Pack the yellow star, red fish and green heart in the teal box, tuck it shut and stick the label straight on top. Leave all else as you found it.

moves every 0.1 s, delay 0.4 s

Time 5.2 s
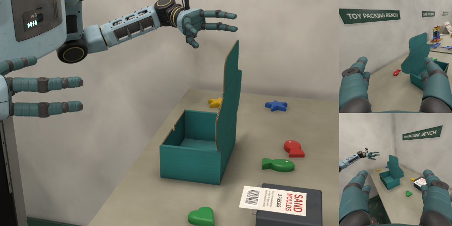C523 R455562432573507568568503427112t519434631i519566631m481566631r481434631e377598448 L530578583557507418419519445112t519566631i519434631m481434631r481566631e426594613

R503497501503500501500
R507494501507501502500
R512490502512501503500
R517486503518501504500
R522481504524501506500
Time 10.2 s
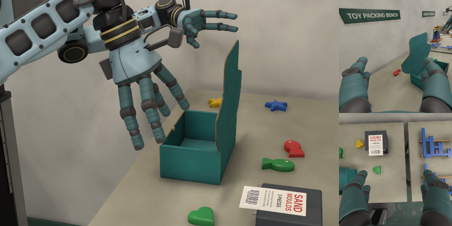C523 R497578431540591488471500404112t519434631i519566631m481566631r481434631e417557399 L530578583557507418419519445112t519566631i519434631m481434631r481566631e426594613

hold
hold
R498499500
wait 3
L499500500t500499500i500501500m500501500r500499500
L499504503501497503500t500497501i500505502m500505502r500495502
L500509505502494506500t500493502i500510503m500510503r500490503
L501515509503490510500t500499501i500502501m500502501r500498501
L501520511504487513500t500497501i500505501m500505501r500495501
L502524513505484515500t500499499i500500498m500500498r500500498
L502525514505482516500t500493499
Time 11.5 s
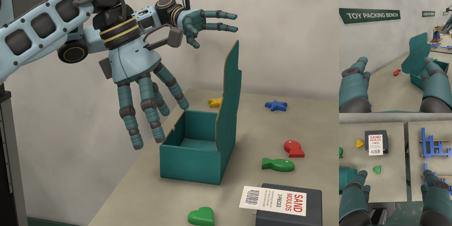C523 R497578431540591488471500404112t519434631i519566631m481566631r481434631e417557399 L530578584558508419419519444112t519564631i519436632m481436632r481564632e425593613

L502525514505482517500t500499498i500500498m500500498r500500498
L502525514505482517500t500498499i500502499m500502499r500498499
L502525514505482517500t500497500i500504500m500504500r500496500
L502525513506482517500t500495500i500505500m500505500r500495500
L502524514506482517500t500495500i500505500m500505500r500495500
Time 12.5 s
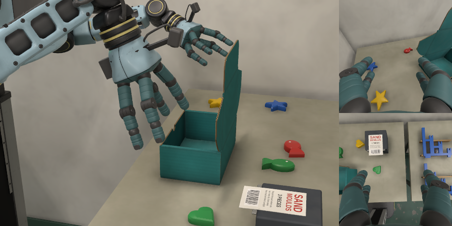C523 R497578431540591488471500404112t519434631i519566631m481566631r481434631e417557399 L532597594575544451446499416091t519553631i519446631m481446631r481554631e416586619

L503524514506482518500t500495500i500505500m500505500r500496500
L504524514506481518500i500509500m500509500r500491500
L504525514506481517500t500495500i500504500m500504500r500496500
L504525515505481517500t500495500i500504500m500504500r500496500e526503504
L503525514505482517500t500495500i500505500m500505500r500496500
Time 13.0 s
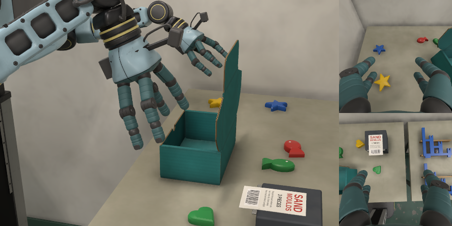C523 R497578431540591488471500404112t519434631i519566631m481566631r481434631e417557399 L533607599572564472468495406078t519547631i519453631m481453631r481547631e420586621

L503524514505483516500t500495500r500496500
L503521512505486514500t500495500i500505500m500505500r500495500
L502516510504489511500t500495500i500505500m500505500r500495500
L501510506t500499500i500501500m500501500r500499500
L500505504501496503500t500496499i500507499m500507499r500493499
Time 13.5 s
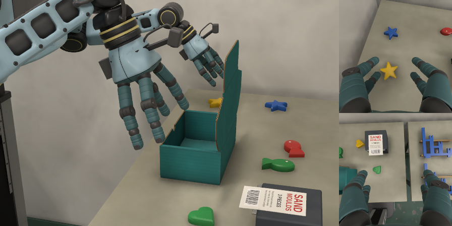C523 R497578431540591488471500404112t519434631i519566631m481566631r481434631e417557398 L535617605560580492492496400064t519540631i519460631m481460631r481541631e429588622

Lt500499500i500501500m500501500r500499500
Lt500496499i500506499m500506499r500494499
Lt500500501i500499500m500499500r500501500
Lt500501500r500501500
Lr500501500
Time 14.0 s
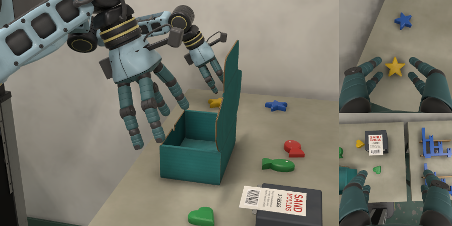C523 R497578431540591488471500404112t519434631i519566631m481566631r481434631e417557398 L536623608550586502505500400053t519535631i519465631m481465631r481535631e434588622

hold
L498499500
hold
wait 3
L500507500t500498500i500504500m500504500r500496500
L502516500t500494499i500509499m500509499r500491499
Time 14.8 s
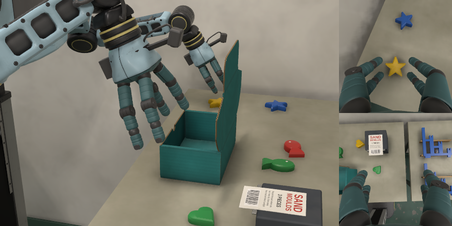C523 R497578431540591488471500404112t519434631i519566631m481566631r481434631e417557398 L536623608550586502505500400053t519535631i519466631m481466631r481534631e434588622

L503525500t500498500i500503500m500503500r500497500
L504529500t500494499i500508499m500508499r500492499
L504529500500500501500t500500501i500498501m500498501r500503501
L504525500t500495501i500505501m500505501r500495501
L503518500t500489501i500511501m500511501r500489501
L501511500t500488500i500512500m500512500
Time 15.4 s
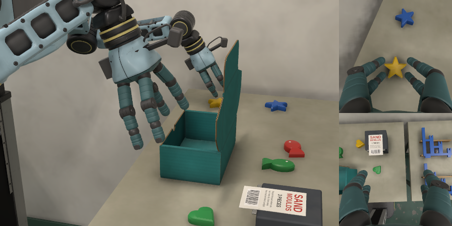C523 R497578431540591488471500404112t519434631i519566631m481566631r481434631e417557398 L536629608550587502505500400044t519531630i519471631m481471631r481529630e434590620

Lt500488500i500508500m500508500r500489500e501499501
Lt500500499i500502498m500505498r500495498
Lt500500498i500504497m500510496r500491496
Lt500499498i500508496m500514495r500487495
Lt500497498
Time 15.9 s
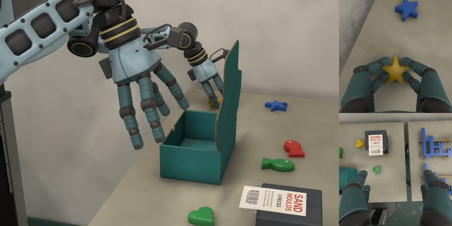C523 R497578431540591488471500404112t519434631i519566631m481566631r481434631e417557398 L538635608550587502505500400020t519518631i519482631m481476632r481523632e435591619

Li500505498m500514496r500487496
hold
hold
hold
L499501501
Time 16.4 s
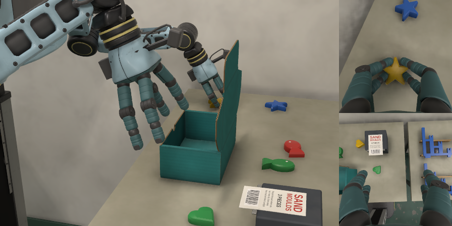C523 R497578431540591488471500404112t519434631i519566631m481566631r481434631e417557399 L538635608549587502505500400010t519516629i519489627m481477631r481522631e435590619

L499492501
L499481501
L499471500
L499469500
L499476500
L499486500
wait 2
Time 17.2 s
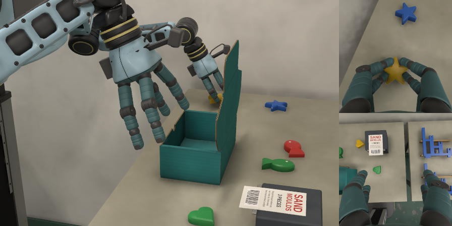C523 R497578431540591488471500404112t519434631i519566631m481566631r481434631e417557398 L538629608549587502505500400010t519516629i519490627m481477631r481522631e436590621

hold
hold
hold
hold
hold
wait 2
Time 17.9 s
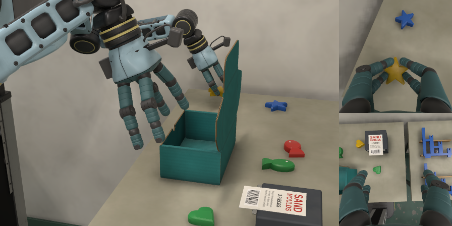C523 R497578431540591488471500404112t519434631i519566631m481566631r481434631e417557398 L538626608549587502505500400010t519516629i519490627m481477631r481522631e436589621

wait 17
R503509506t500501500i500499500m500499500r500501500 L497494489500503500500
R508520512t500504501i500493502m500493502r500507502 L494488476500507500500
R515535520t500504500i500496500m500496500r500505500 L491479459500513499500e504496504
R521546526t500510500i500490500m500490500r500510500 L488473446500518500500
R525554530500500499500t500501500i500498500m500498500r500502500 L486469437500521500500
R527558533t500505501i500491502m500491502r500508502 L485467432500523500500
R527561535t500507499i500493499m500493499r500507499e524529524 L485467430500524500500
R527561535t500502500i500499500m500498500r500502500 L484469429500524500500
R527560535t500503500i500495500m500495500r500505500 L484473427499525500500e534499495
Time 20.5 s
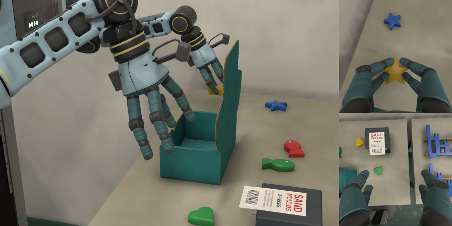C523 R502588437540591488471500404101t519441632i519559632m481559632r481442632e422564403 L536620596550587496492500400010t519516629i519490627m481477631r481522631e438588622

R526557533t500506500i500496499m500496499r500504499 L483477425499525500500
R521548528t500510499i500492499m500491499r500509499 L483482424499525500500
R516538522t500509499i500492499m500492499r500508499 L483487423499525500500
R510523514t500500499i500499500m500499500r500501500 L483493422499525500500
R505512507t500505500i500492500m500492500r500508500 L483498421499525500500
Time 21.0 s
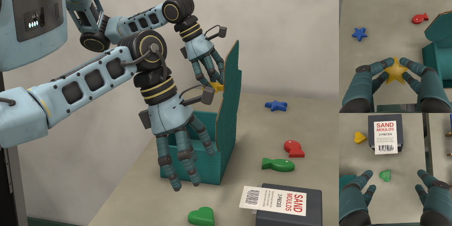C523 R513611449540591488470500404092t519445632i519553632m481553632r481447632e431575413 L530609569546587482463501407010t519516629i519490627m481477631r481522631e449588621

Rt500501500i500499500m500499500r500501500 L483503421499525500500
Rt500506500i500494500m500493500r500507500 L483507422499525500500
Rt500501500i500499499m500500499r500500499 L483509423499524500500
Rt500504500i500496500m500496500r500504500 L484510426499523500500
Rt500499500i500501499m500501499r500499499 L486508437499519500500
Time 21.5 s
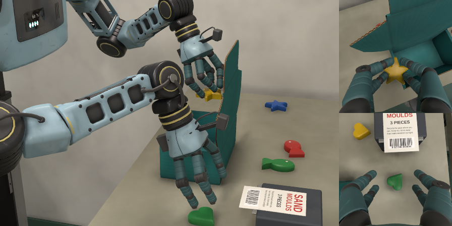C523 R518623456540591488471500404073t519455631i519544632m481544632r481456632e434579418 L525605540538587469436501423010t519516629i519490627m481477631r481522631e462591610

Ri500501500r500499500 L488507450499515499500
Rt500499500m500502500r500498500 L492504468499510500500
hold
hold
hold
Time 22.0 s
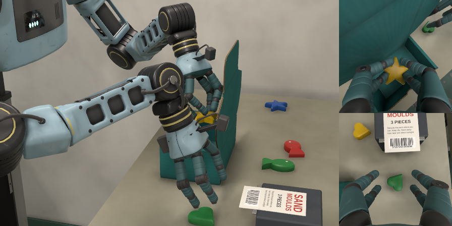C523 R518623456541591488471500404067t519458631i519541631m481541631r481459631e434580418 L519609512528587459417500445010t519516629i519490627m481477631r481522631e470594594

hold
hold
hold
hold
hold
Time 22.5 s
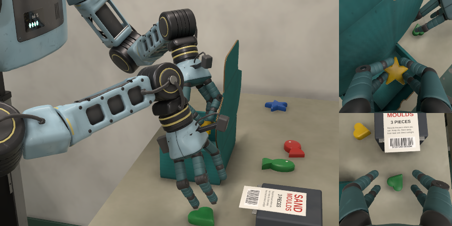C523 R518623456541591488471500404069t519457631i519542631m481543631r481458631e434580418 L518610506525587456413500450010t519516629i519490627m481477631r481522631e471594591

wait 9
R500508501t500501500i500499500m500499500r500501500 L499510500
R502517501 L499522500
R503526501t500505500i500493500m500493500r500506500 L499535500
R503530501t500502500i500497500m500497500r500502500 L499542501e488504509
R503529501t500504500i500495500m500495500r500505500 L499547501
R503526501t500505500i500496500m500496500r500504500 L499548501
R502519501t500512500i500488500m500488500r500512500 L499544501500501499500
R501512500t500512500i500488500m500488500r500512500 L499536501m500513496r500488496
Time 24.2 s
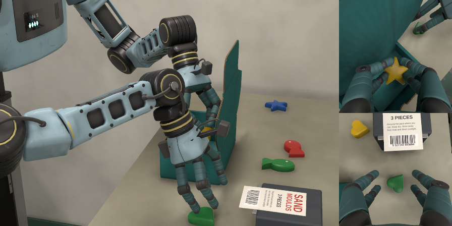C523 R519628456540591488471500404064t519460631i519540631m481540631r481460631e434581420 L518616506525587456413500451010t519516629i519490627m481477631r481522631e468596592

Rt500512500i500488500m500488500r500512500 L499524501t500503501i500495502m500509498r500492498
Rt500500499i500499499m500497499r500503499 Lt500509502i500487503m500500499r500501499
Rt500500499i500497498m500492498r500507498 Lt500513502i500482504m500494500r500506500
Rt500502498i500493497m500486497r500513497 Li500484503m500493500r500507500
R499503500t500505499i500491498m500485497 Lm500493500r500507500
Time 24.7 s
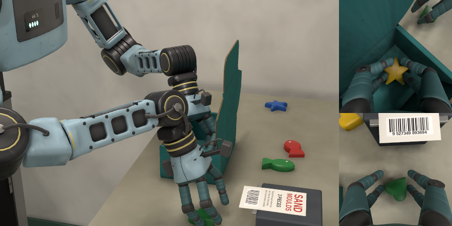C523 R520636456541591488471500404041t519472631i519529631m481532631r481468632e434583422 L518633506525586456413500451010t519516629i519490627m481477631r481522631e464597594

Rt500507499i500490498m500483497r500516497 Lr500507500
Li500498500m500495501r500507501
hold
Lm500496501
hold
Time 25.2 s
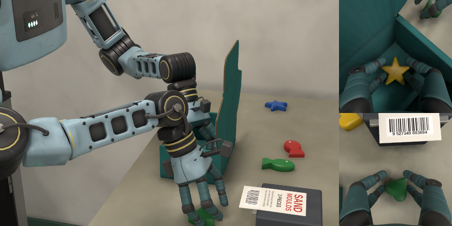C523 R520636456541591488471500404028t519476629i519520629m481532631r481469631e434583422 L518635506525586456413500451041t519529631i519472631m481472631r481527630e464597594

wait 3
Lr500503501
hold
R499501500
R499492500e502495496 Lm500498500r500503501
R499481500
R499471500
R499468500 Lm500499500
R499476500 Lr500502501
hold
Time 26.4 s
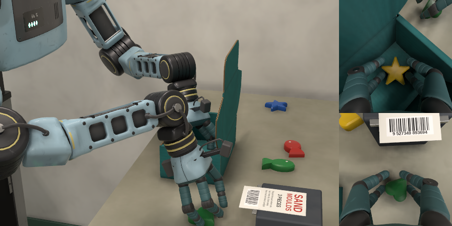C523 R520635457540591488471500404019t519480629i519515628m481531631r481469631e434582421 L518635506525586456413500451042t519529631i519470631m481469631r481530631e464597594

Lm500501500
Lm500502500r500502501
hold
hold
hold
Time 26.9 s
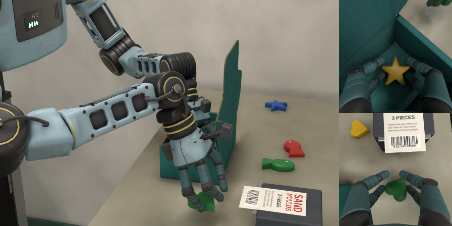C523 R520626456541590488471500404019t519480629i519515628m481531631r481469631e435580420 L518635506525586456413500451042t519529631i519470631m481469631r481530631e464597594

R490494504499498500500 L499489499r500501501
R480487508499495499500 L499475500
R465478515498492498500 L499457500r500501500
R456471522498490498500e482494484 L499445505500500501500t500502500i500498500m500499500
R456468535498486499500e491495490 L500440518498500503500r500500499
R464469547498484500500e505498501 L500441534497499507500t500504500i500496500m500497500r500502499
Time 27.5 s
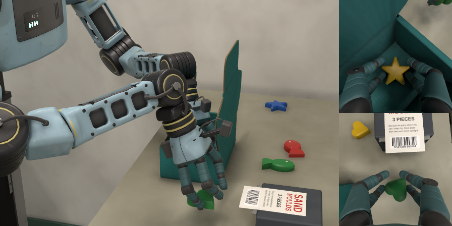C523 R519625457541590488472500404019t519480629i519515628m481531631r481469631e434580419 L518632506524586456413500451042t519529631i519470631m481470631r481531632e464597594

R480475559499481502500e522503516 L501446549496499510500i500497500m500497500
R496481567499480504500e536505529 L501450560495500512500t500504501i500496500m500495500r500504500
R508485571499480505500e545504539 L502453565495500513500r500503500
R514488573499480506500e548501545 L502454567494500513500t500504500i500496500m500495500r500504500
R515489573500480505500e546498549 L506456567495501511500m500497500
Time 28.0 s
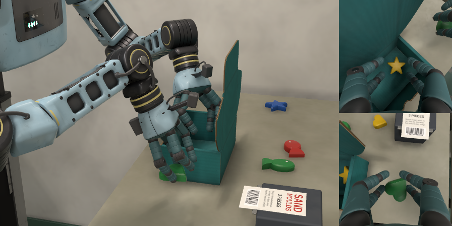C523 R505614470544589493490498401019t519480629i519515628m481531631r481469631e432579416 L518612513521586454413494450048t519532631i519468631m481468631r481532631e468594598

R516489573500480505500e543494551 L512458567496502508500t500504500i500496500m500496500r500504500e502475535
R517489572501481504500e539491553 L523462565498504503500e507472531
R520491571501483503500e536489555 L535467561500505498500t500502500e512467529
R527497565502489500500e529489553 L548474553502507492500e517468521
R533502557503496497500e522490550 L557482545504508486500i500499500r500501500
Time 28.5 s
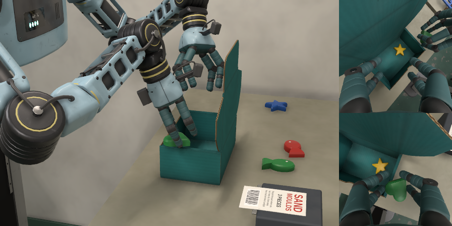C523 R509610498538592503516497401019t519480629i519515628m481531631r481469631e449580433 L520595538508585448415478452057t519537631i519463631m481463631r481536631e467587612

R533506544504502494500e515493541 L563490535506509481500
R528506532504504494500 L566497527507509478500
R518504519503504495500 L569505517508509476500
L570512509509508477500
L567523495508506481500
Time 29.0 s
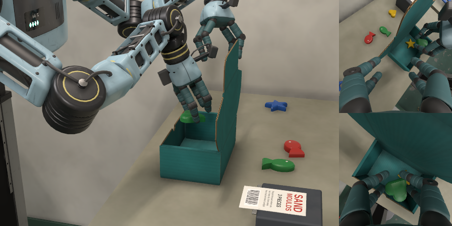C523 R519609522536593509529498404019t519480629i519515628m481531631r481469631e460576453 L537586558511585449409487459061t519539631i519462631m481461631r481539631e473576620

L561533482507504486500
L549543467506501494500
R499500499 L537549456505498500500
L525552448503496505500
L517553444502495508500
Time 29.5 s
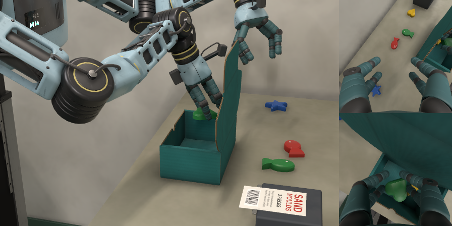C523 R524610527540591510525500403019t519480629i519515628m481531631r481469631e461575458 L563591561528585455406514469061t519539631i519461631m481461631r481539631e482573613

L512552442502494510500
L509550443502494511500
L507543451501495510500
L504534461501496508500
L501522475
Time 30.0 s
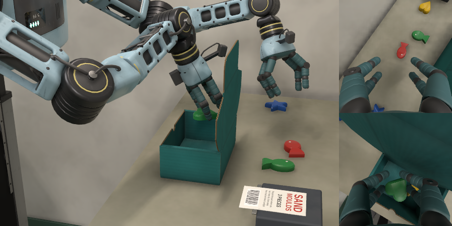C523 R524610527541591510525500403019t519480629i519515628m481531631r481469631e461575458 L575610544523588459406509466062t519539631i519461631m481461631r481539631e491575594

hold
hold
hold
L499499498
hold
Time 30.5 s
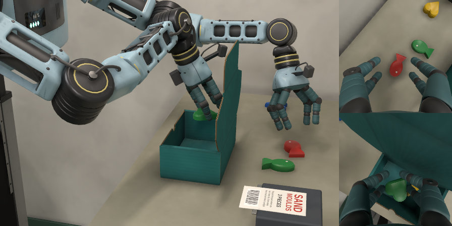C523 R524610527541591510525500403019t519480629i519515628m481531631r481469631e461575458 L577623531516591461408500462062t519539631i519461631m481461631r481539631e496571578

hold
hold
hold
hold
hold
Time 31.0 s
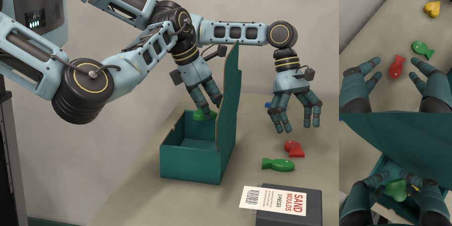C523 R524610527541591510525500403019t519480629i519515628m481531631r481469631e461575458 L578623530516591461408500462062t519539631i519461631m481461631r481539631e496571578

L497499499
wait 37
R499510500 L499506499t500499500i500501500m500501500r500499500
R499521500 L499515498
R499534500 L499523497t500496500i500507500m500507500r500493500
R499541499 L500527497t500499500i500501500m500501500r500499500
R498546499 L500527496t500496500i500506500m500506500r500494500
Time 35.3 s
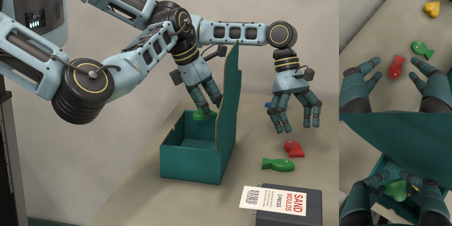C523 R524610527541591510525500403019t519480629i519515628m481531631r481469631e461575458 L577624530516591461408500462061t519539631i519461631m481461631r481539631e496571578

R498547499e490512503 L500524497t500495500i500505500m500504500r500495500
R498542500e492509503 L499518498t500488500i500512500m500512500r500488500
R498536500501500499500i500501500 L498510499t500488500i500512500m500512500r500488500
R498523500t500496501i500506502m500490499r500510499 Lt500488500i500512500m500512500r500488500
Rt500488502i500515503m500499500r500501500 Lt500500499i500502499m500503499r500497499
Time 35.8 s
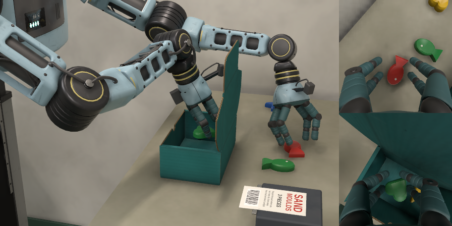C523 R524625527540591510525500403019t519480629i519515628m481531631r481469631e458580459 L578633529516591461408500462052t519535631i519466631m481466631r481534631e497570573

Rt500483502i500521503m500506500r500494500 Lt500500499i500504498m500508498r500492498
Rt500486501m500507500r500493500 Lt500498498i500507497m500513496r500487496
Rm500507500r500493500 L498502500i500508497
Rm500504500r500496500
Rm500501500r500499500 L498502500
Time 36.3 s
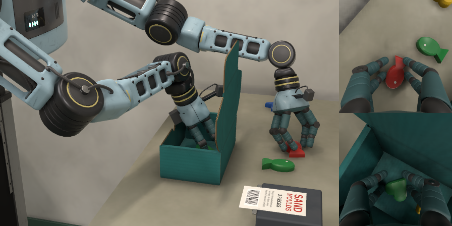C523 R524635527541590511525500403040t519470631i519526631m481532631r481468631e456582460 L578636528516591461408500462031t519524631i519478631m481472631r481527631e497569571

hold
Ri500501500
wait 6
L498500500
L498491500
L498480500
L498471500
L497468500
